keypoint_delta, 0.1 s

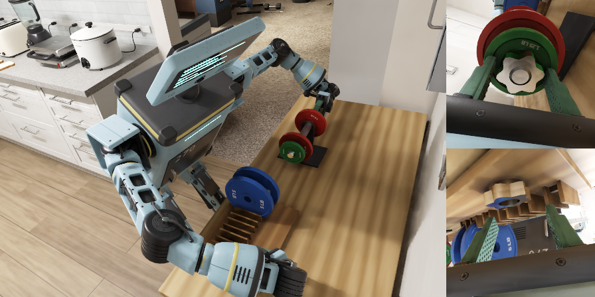R -25 826 534, -41 57 71, -87 -1 -49, 63. L 284 786 1149, -51 1 -86, -7 100 5, 63. Base. Camera 884, -8 62 78, 99 13 0

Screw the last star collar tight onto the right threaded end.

R500500500 L501500500467488518529512482 B500500500
